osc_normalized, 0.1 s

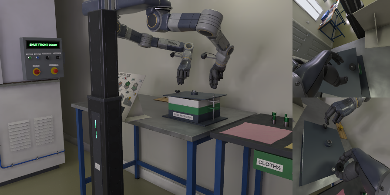R 403 -322 1071, 0 0 -100, 63 77 0, 23, tips 15 25 125, 24 64 126, 6 64 125, -10 43 56, -22 42 51. L 419 -70 1071, 0 0 -100, 90 44 0, 47, tips 15 -16 124, 24 -78 126, 6 -78 125, -10 -40 66, -21 -39 60. Base. Camera -881 -1180 1270, 66 73 -17, 74 -67 -1

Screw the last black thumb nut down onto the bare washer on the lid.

[0.000, 0.000, 0.000, 0.000, 0.000, 0.000, 0.83, 0.000, 0.000, 0.000, 0.000, 0.000, 0.000, 0.000, 0.000, 0.000, 0.000, 0.000, 0.000, 0.000, 0.000, 0.000, -0.007, 0.008, -0.009, -0.002, 0.001, -0.104, 0.02, 0.000, 0.000, 0.000, 0.000, 0.000, 0.000, 0.000, 0.000, 0.000, 0.000, 0.000, 0.000, 0.000, 0.000, 0.000, 0.000, 0.000, 0.000]
